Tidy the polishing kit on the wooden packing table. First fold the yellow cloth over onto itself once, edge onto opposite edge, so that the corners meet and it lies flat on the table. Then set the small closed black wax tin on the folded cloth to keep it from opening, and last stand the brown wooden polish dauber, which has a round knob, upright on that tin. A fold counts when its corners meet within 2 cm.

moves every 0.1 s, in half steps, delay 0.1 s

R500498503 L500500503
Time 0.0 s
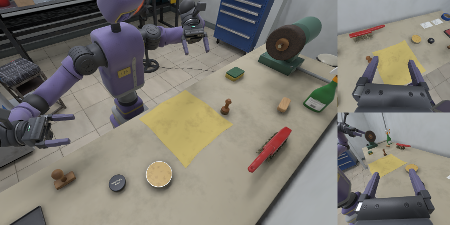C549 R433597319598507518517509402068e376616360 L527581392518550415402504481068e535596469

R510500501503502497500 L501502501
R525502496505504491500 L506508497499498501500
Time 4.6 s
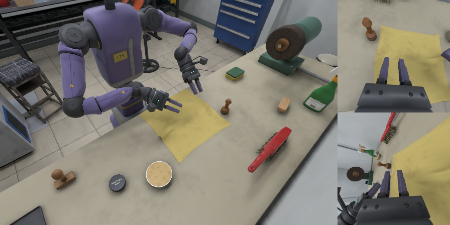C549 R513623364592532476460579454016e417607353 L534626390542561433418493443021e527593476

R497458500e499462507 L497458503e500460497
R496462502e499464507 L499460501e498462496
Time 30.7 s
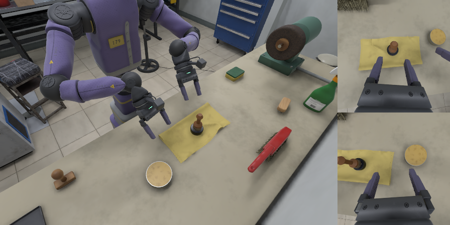C549 R495620333549576458435499424068e415584348 L524613367533573440412500452049e526590447

hold
hold
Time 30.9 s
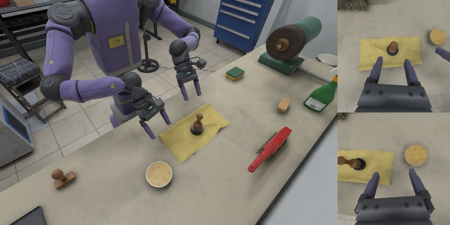C549 R495620333549576458435499424068e415584348 L524613366533573440412500452049e526590447

hold
hold
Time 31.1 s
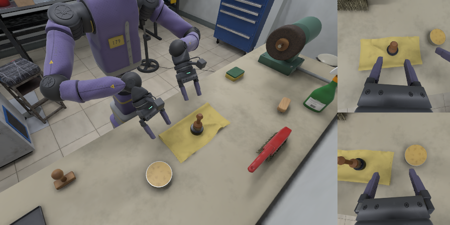C549 R495620333549576458435499424068e415584348 L524613367532573440412499452049e526590447

hold
hold
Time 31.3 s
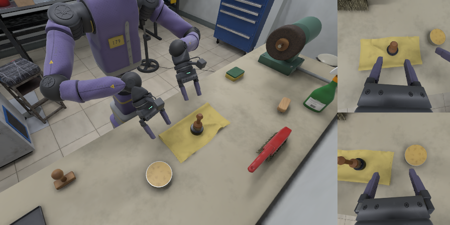C549 R495620333549576458435499424068e415584348 L524613367532573440412499452049e526590447

hold
hold
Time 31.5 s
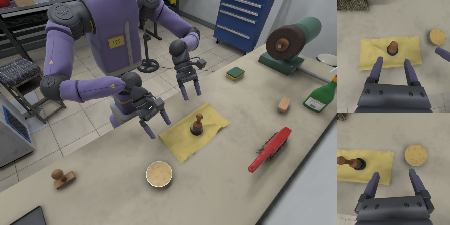C549 R495620333549576458435499424068e415584348 L524613367532573440412499452049e526590447

done
